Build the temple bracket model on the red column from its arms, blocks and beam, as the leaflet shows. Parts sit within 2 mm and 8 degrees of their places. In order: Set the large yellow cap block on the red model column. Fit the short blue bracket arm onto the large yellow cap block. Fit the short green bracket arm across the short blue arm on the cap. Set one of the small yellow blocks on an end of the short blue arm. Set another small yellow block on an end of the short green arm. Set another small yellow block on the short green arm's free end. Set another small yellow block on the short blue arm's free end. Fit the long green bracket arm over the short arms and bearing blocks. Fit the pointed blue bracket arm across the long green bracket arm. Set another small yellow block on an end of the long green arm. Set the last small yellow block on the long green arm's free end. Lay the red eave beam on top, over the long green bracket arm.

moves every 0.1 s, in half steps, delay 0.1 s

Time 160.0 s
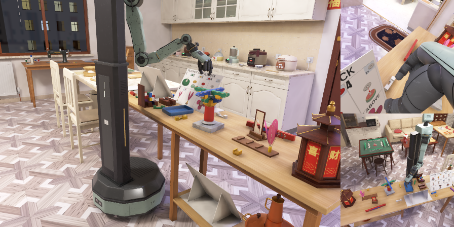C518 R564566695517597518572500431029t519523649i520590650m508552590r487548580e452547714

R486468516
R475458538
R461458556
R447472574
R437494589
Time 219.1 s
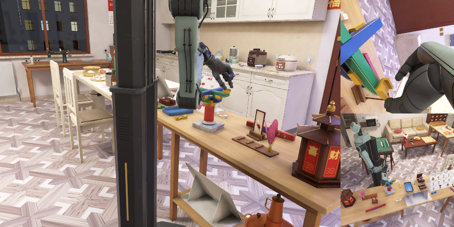C518 R583568595543580458571499570026t520525649i520587650m508552589r486548580e523570527

R603502491517502516500
R609510490522502521500
R609512490527502524500
R607512490527504524500
R607518488529504525500
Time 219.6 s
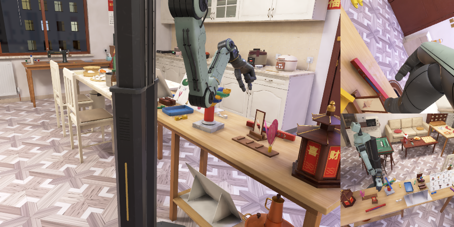C518 R610571593525593473573500569026t520525649i520587650m508553589r486548580e537567528

R608526488532502527500
R609540483534502528500
R605554482535504530500
R592572482534504528500
R580586481534504526500
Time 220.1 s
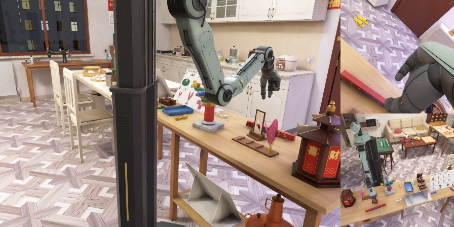C518 R638582591498600501575501566026t520525649i520587650m508553589r486548580e555563523

R563592481531506525500
R549596481528506521500
R537590484525504516500
R527580486520502513500
R518564491515502509500
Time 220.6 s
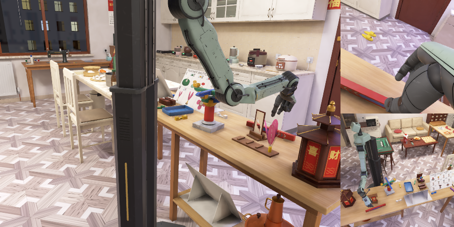C518 R652605587478594526577500564026t520525649i520587650m508553589r486548580e565560515

R511546495509502504500
R505528497505502503500
hold
hold
hold
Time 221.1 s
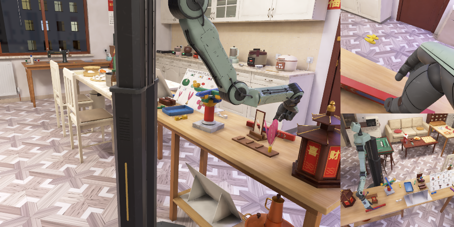C518 R654614586474591532577500563026t520525649i520587650m508553589r486548580e569558514

R490512511t500504500i500496500
R483526521498502499500i500496499
R475542529t500508499i501491499m500500497r500501498
R473548532t500501500i500499500m499500500r500501500
R483548521t500503500i500497500
